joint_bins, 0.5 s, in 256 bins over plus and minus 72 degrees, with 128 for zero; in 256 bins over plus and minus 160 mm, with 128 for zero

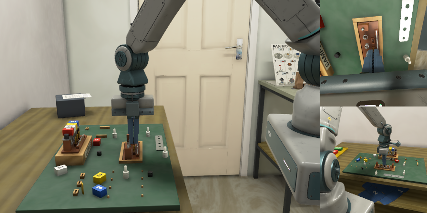R joints -27 43 -36 110 38 40 46, 543 -6 57, 0 0 -100, -98 -21 0, 1. Torso joints 522. Base. Camera 347 778 354, 15 -96 -25, -99 -15 0

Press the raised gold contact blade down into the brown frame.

128 127 128 128 128 128 128 37 128 128 128 128
